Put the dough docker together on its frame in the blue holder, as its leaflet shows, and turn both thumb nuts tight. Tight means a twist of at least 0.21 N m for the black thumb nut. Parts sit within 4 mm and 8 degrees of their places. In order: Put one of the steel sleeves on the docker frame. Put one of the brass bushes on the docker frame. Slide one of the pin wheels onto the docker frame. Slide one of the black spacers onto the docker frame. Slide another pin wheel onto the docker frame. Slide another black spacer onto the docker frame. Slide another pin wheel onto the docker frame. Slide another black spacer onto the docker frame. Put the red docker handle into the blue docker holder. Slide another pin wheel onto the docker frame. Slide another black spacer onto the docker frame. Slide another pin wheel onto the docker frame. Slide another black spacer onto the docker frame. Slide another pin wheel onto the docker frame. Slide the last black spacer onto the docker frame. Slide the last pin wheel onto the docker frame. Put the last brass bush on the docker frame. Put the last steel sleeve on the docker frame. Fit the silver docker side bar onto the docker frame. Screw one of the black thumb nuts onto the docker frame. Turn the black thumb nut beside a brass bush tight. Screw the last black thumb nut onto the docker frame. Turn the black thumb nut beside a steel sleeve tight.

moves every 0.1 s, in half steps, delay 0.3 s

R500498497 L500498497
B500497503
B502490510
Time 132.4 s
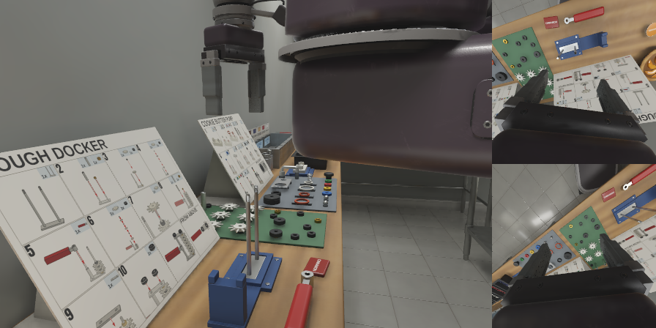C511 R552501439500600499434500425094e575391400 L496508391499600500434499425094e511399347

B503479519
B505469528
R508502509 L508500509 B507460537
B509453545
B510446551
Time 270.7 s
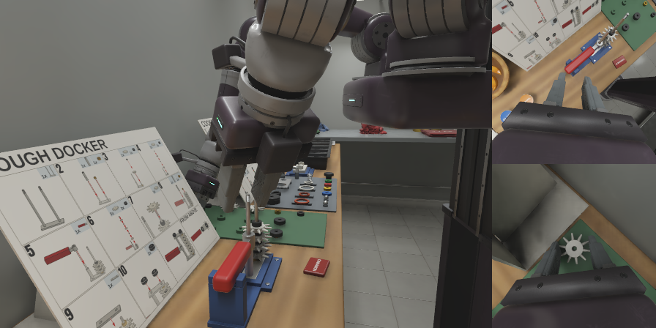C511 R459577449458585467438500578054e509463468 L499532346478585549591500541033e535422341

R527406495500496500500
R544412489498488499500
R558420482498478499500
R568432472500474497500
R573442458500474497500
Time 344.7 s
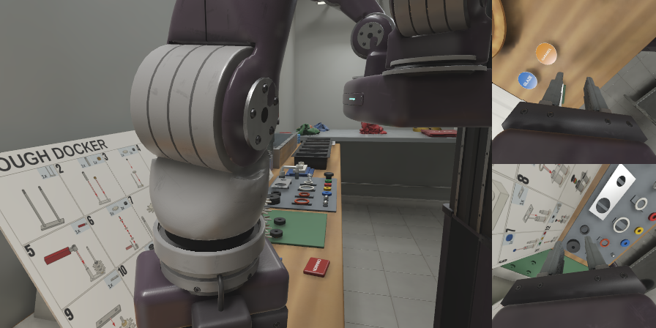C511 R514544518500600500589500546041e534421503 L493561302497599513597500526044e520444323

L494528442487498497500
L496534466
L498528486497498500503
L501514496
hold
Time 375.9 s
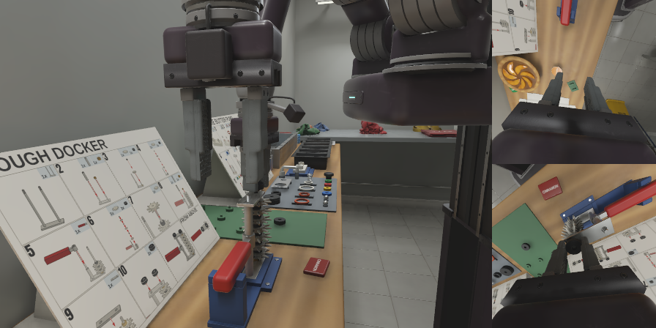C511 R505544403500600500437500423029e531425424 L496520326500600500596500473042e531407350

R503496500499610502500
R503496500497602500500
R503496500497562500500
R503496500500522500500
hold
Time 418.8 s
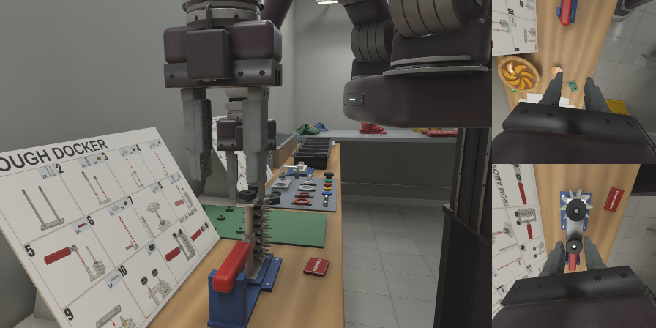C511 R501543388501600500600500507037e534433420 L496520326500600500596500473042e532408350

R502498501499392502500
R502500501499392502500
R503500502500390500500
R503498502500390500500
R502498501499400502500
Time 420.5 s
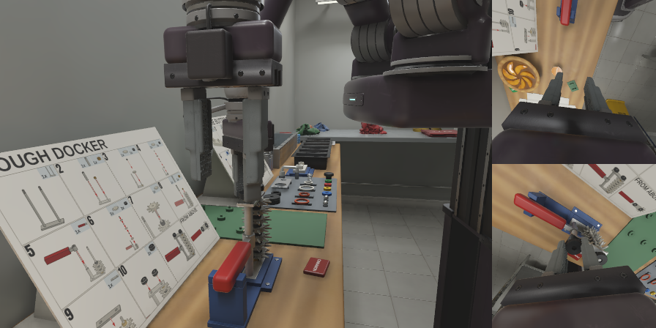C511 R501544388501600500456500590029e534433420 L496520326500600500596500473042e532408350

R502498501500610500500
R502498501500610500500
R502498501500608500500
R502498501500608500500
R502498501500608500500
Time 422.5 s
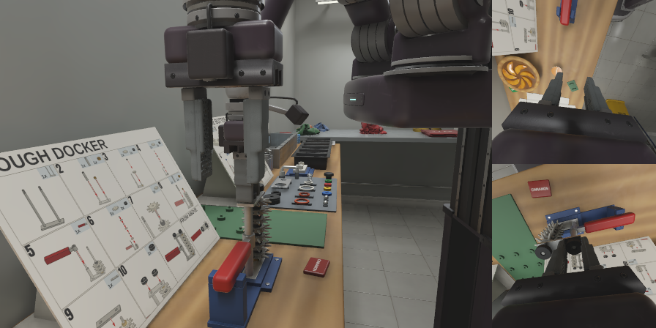C511 R501544388500600501460501408029e534434420 L496520326500600500596500473042e532408350

R500496503499610502500
R500496503499608502500
R500496503500600500500
R500496503500562500500
R500496503500522500500
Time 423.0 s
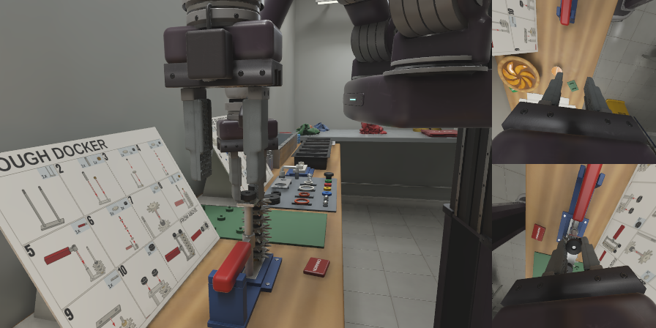C511 R501544388501600500401501489029e534433420 L496520326500600500596500473042e532408350

hold
hold
R500498503500498500508
R500498503502490501500
R500498503502452501500
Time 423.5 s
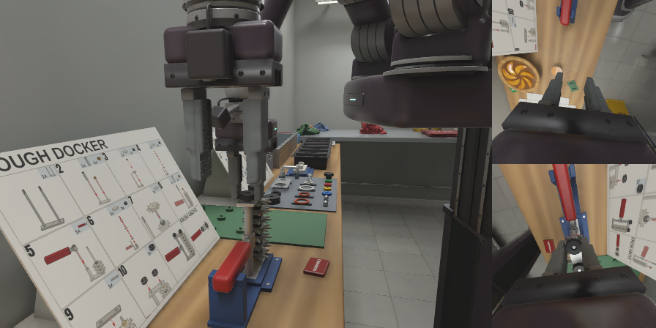C511 R501544388501600500404501528029e534434420 L496520326500600500596500473042e532408350

R503500502500412500500
R504500501500394500500
R503498502500390500500
R503498502500392500500
R503498502500392500500
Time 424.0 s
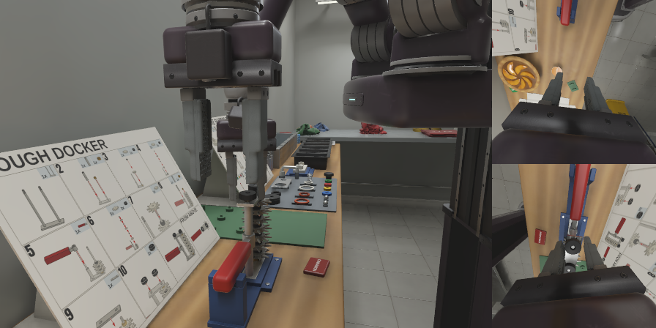C511 R501544388500600500402500482037e534434420 L496520326500600500596500473042e532408350

R503498502500390500500
R502498501500390500500
R502498501500392500500
R503498502500392500500
R503498502499392502500
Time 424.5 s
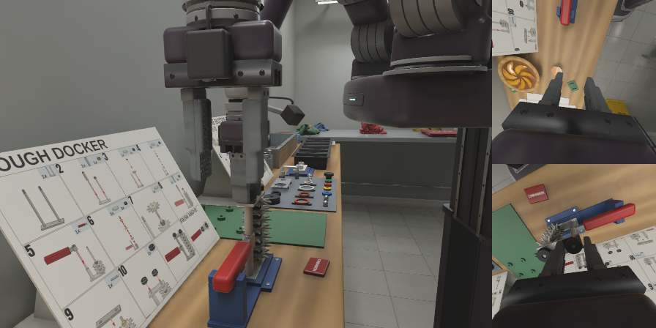C511 R501544388500600500467500406037e534434420 L496520326500600500596500473042e532408350

R502498501500392503500
R502498501502392501500
R502498501500392500500
R503498502500390500500
R503498502502392501500
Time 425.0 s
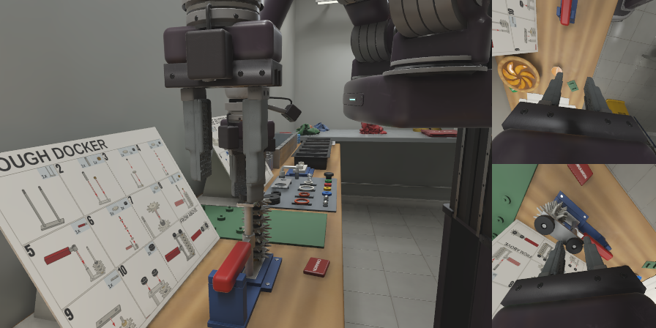C511 R501544388500600500564500424037e534433420 L496520326500600500596500473042e532408350

R503498502502392501500
R502498501500390500500
R502498501500392500500
R502498501499392502500
R502500501499392502500
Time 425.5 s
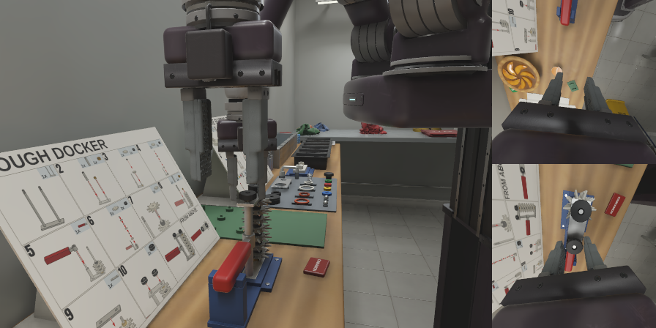C511 R501544388501600500598499518037e534434420 L496520326500600500596500473042e532408350

R503498502502392501500
R503498502502390501500
R502498501499390502500
R502498501499392502500
R503498502500400500500
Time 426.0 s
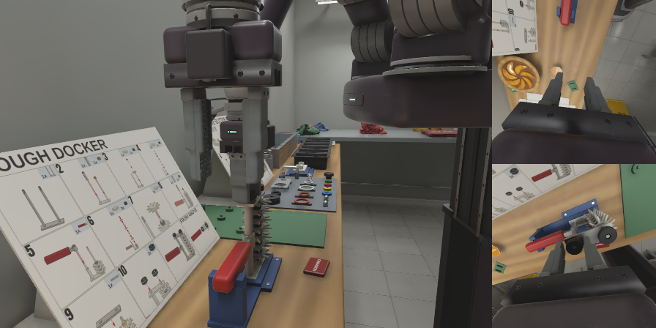C511 R501544388501600501544499590037e534434420 L496520326500600500596500473042e532408350

R503498502500438500500
hold
R502498501500498500500
R502498501500500500489
hold
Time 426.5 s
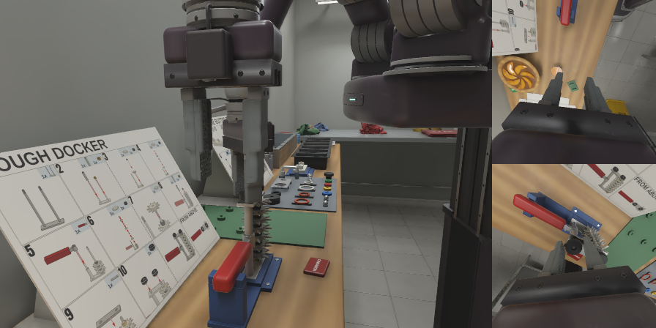C511 R501544388500600500457500590037e534434420 L496520326500600500596500473042e532408350

hold
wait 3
R503498502500548500500
R503498502500594500500
R503498502500608500500
R503498502500608500500
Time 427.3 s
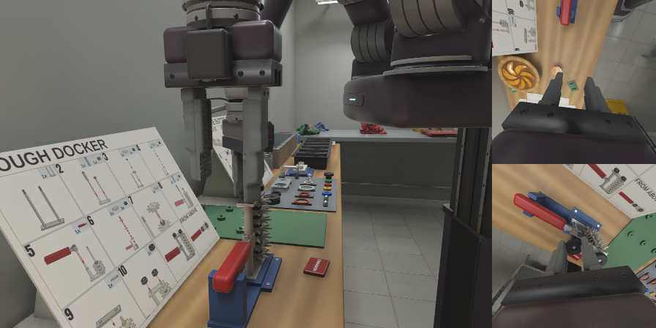C511 R501544388500600500456500590029e534434420 L496520326500600500596500473042e532408350

R503498502500608500500
R503498500500610500500
R503498500498610499500
R503498500498608499500
R503498500500608500500
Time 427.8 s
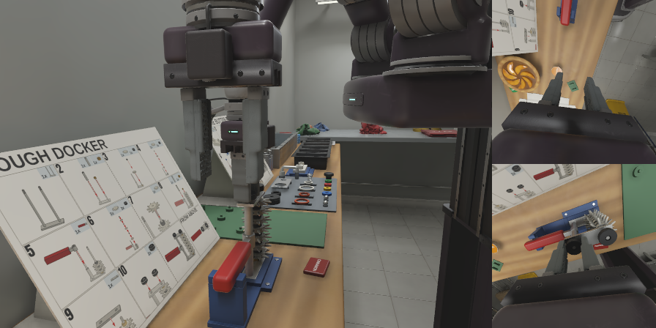C511 R501544388500600500550499587029e534434420 L496520326500600500596500473042e532408350

R501498498500608500500
R501498498498610499500
R500498500497610500500
R500498500499608502500
R500498500500608500500
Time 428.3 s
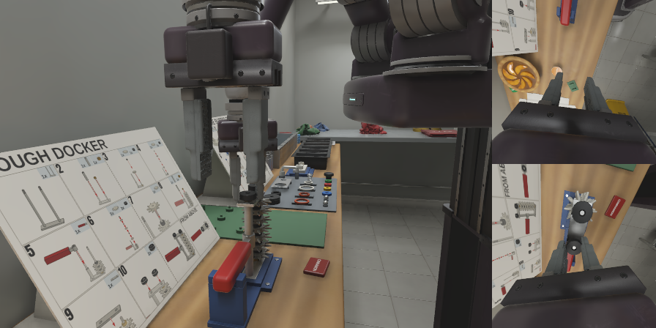C511 R501544388500600501600500501029e534434420 L496520326500600500596500473042e532408350

R498498499498610499500
R498498499497610500500
R497498500499608502500
R497498500499608502500
R499498502497608500500
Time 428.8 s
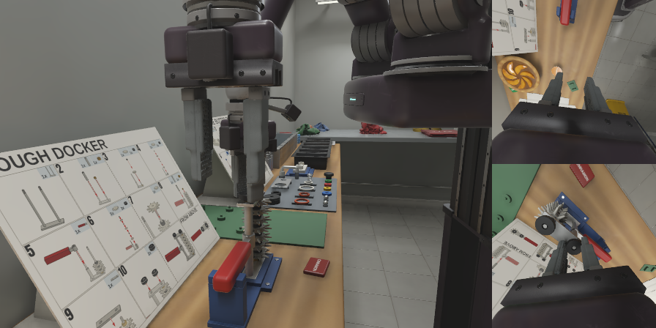C511 R501544388501600501550500414029e534434420 L496520326500600500596500473042e532408350

R499496502497610500500
R499496502500610500500
R499496502500608500500
R498496503499608502500
R499496504499610502500
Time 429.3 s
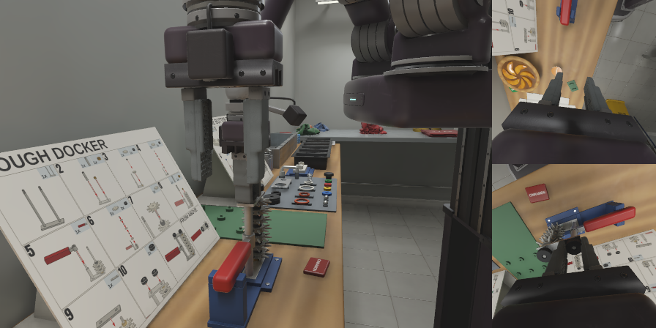C511 R501544388501600500450501413029e534434420 L496520326500600500596500473042e532408350

R499496504499610502500
R500496503500600500500
R500496503500562500500
hold
hold
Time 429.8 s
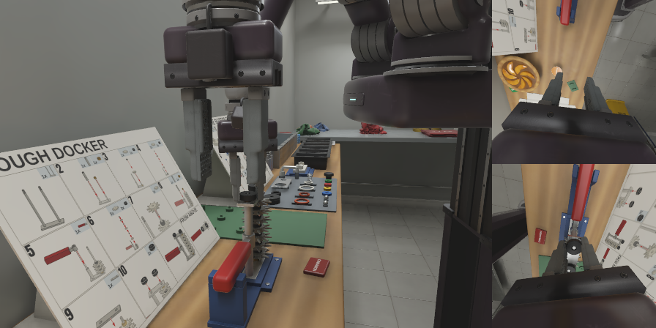C511 R501544388501600500400501500029e534434420 L496520326500600500596500473042e532408350

hold
R500498503500500500508
R500498503502492501500
R502498504500452503500
R503500502499410502500
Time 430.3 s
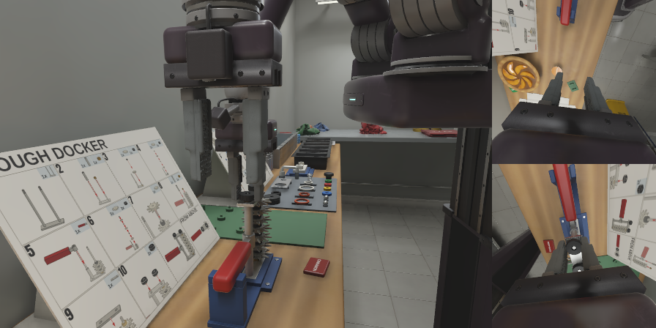C511 R501544388501600500404501527029e534434420 L496520326500600500596500473042e532408350

R502498501500394500500
R502498501500392500500
R503498502500392500500
R503498502502392501500
R502498501502390501500
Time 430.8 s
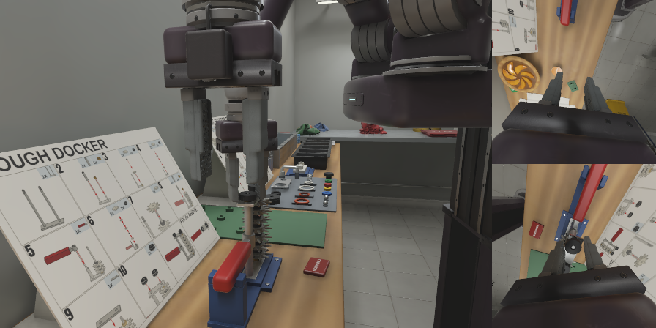C511 R501544388500600500407500462037e534434420 L496520326500600500596500473042e532408350

R502498501500390500500
R503498502500392500500
R503498502500392500500
R502498501500392500500
R502498501502392501500
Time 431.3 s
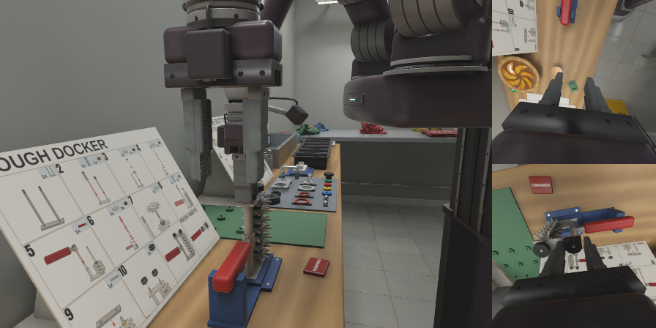C511 R501544388500600500487500401037e534434420 L496520326500600500596500473042e532408350

R503498502502392501500
R503498502500392500500
R502498501500390500500
R502498501500390500500
R502500501499392502500
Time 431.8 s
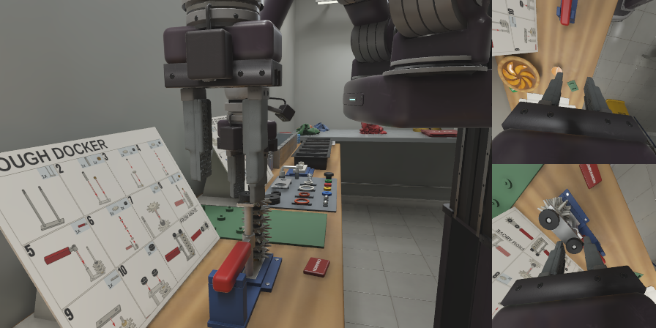C511 R501544388500600500579500439037e534434420 L496520326500600500596500473042e532408350

R503500502499392502500
R503498502502392501500e497496495 Le500500500
R502496501502392501500
R503498502500390500500
R503500502499390502500
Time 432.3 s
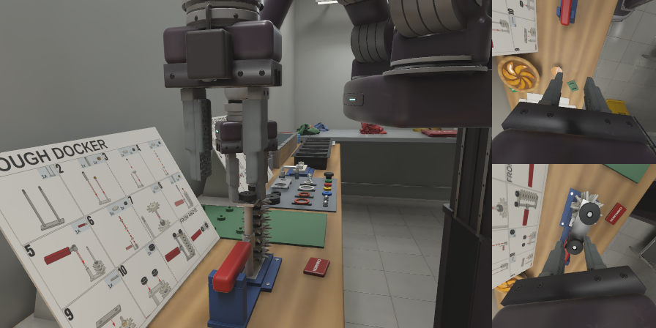C511 R501544388501600500596499528037e534434420 L496520326500600500596500473042e532408350

R503498502499392502500
R502498501502392501500
R502498501502392501500
R502498501500400500500
R503498502500438500500
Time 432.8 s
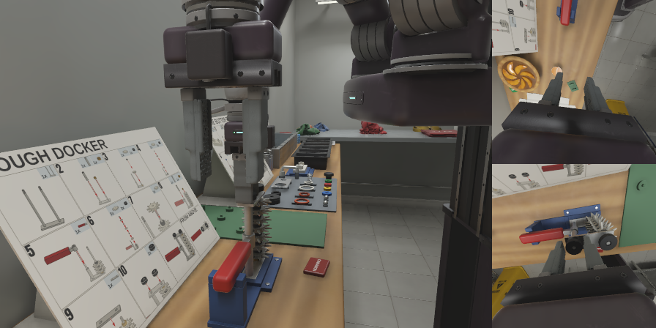C511 R501544388501600500514500599037e533433419 L496520326500600500596500473042e532408350

R503498502499478502500
hold
R502498501500502500490
hold
hold
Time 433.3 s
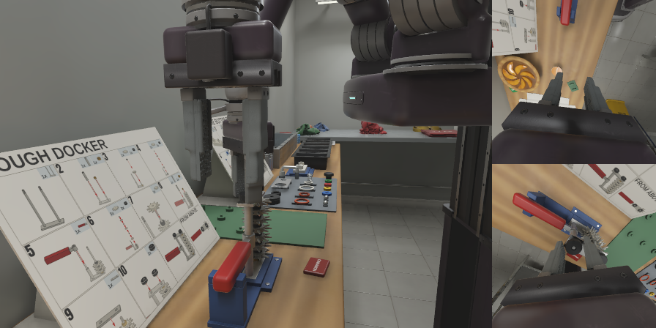C511 R501544388500600500455500589037e533433419 L496520326500600500596500473042e532408350

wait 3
R502498501500546500500
R502498501498592499500
R502498501497608500500
R502498501500610500500
R502498501500610500500
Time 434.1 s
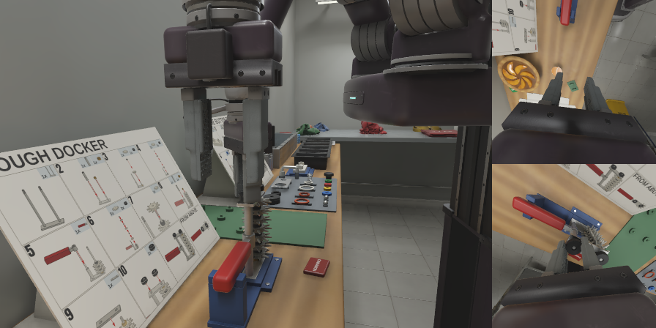C511 R501544388500600501469499595029e533433419 L496520326500600500596500473042e532408350

R502498501500608500500
R502498501500608500500
R502498501500610500500
R502498501500608500500
R500498500500608500500
